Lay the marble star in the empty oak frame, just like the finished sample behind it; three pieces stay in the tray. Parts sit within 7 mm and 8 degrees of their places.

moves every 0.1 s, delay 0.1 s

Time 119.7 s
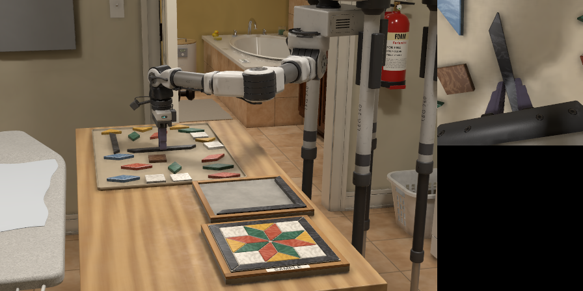C517 R456660767500600501476499597020e530597714

hold
hold
R500500500500500500504
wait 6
R501494499
R503487496
R508479488
R515476478
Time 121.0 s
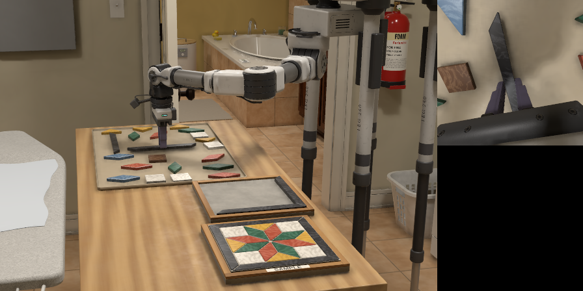C517 R456657767500600501476499597020e530596714

R522476468
R527480461
R530484458
R532487456e547499486
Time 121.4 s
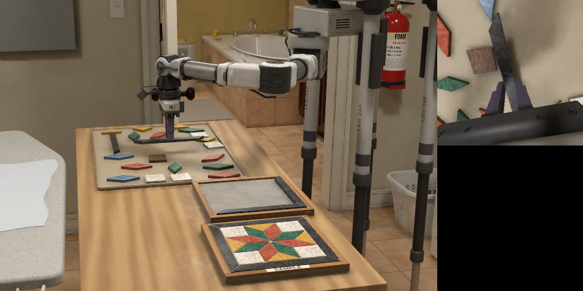C517 R464649755500600501476499597020e543591708

R532489456500501500500e546501489
R532492456e546498492
R531494455e544496495
R531494455e543500497
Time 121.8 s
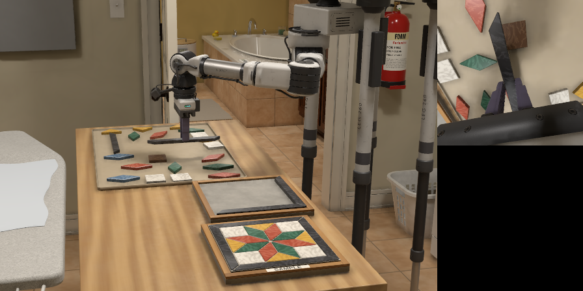C517 R478644735499600501477499597020e567590703

R532494455
R532497455
R532498455
R532499455
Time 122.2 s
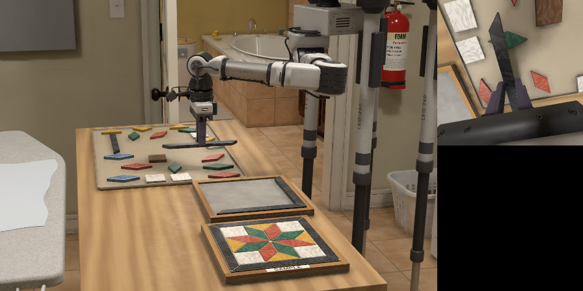C517 R491642717499600501477499597020e583591704

R532499455
R532500455500501500500
R532501456
R532503456
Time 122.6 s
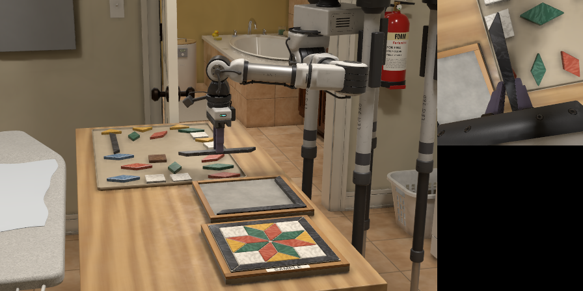C517 R504642699499600501478499598020e597591706

R528504460
R523505467
R515506478
R509505488
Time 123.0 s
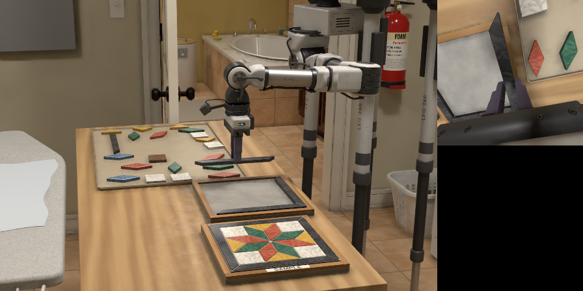C517 R515644683499600501478499598020e603592708

R504503495
hold
hold
hold
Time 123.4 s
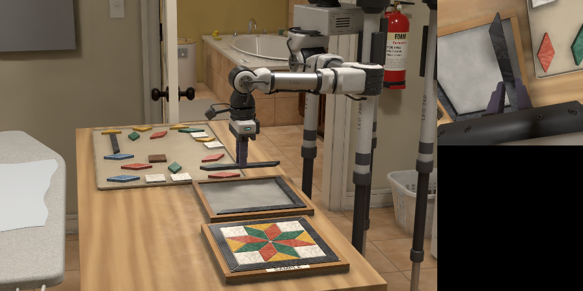C517 R517645681499600501478499598020e604593708

R499506504
R498512507499500500500e499510499
R498516508
R498515507
R499514505
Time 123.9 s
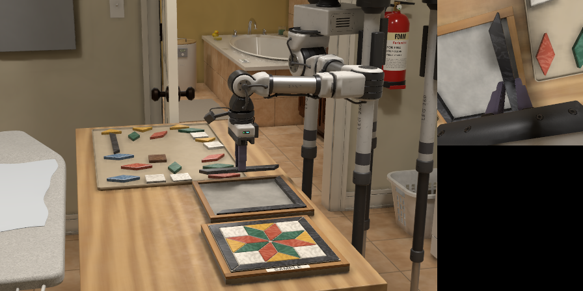C517 R516650684499600500478500598020e604596708

R499512504
R499512502
R500512501
R501509501
